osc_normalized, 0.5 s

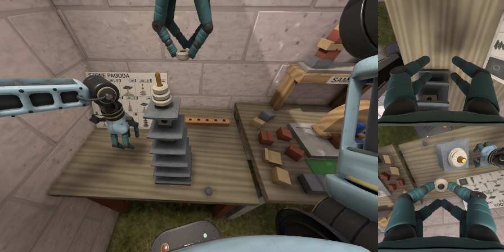R 420 -80 1173, 4 -2 -100, 45 89 0, 21, tips 19 -18 130, 19 19 131, -19 5 127, -19 -5 127. L 473 140 848, 0 0 -100, 96 -27 0, 40, tips 18 28 131, 19 -28 131, -19 -28 131, -19 28 131. Base. Camera 131 -18 1253, 66 -16 -73, -23 -97 0

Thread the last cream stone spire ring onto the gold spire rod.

[-0.063, 0.236, -0.080, 0.003, 0.002, -0.059, 0.89, 0.000, 0.000, 0.000, 0.000, 0.000, 0.000, 0.000, 0.000, 0.000, 0.000, 0.000, 0.000, 0.000, 0.004, -0.001, 0.000, 0.000, 0.000, 0.29, 0.000, 0.000, 0.000, 0.000, 0.000, 0.000, 0.000, 0.000, 0.000, 0.000, 0.000, 0.000, 0.000, 0.000, 0.000]
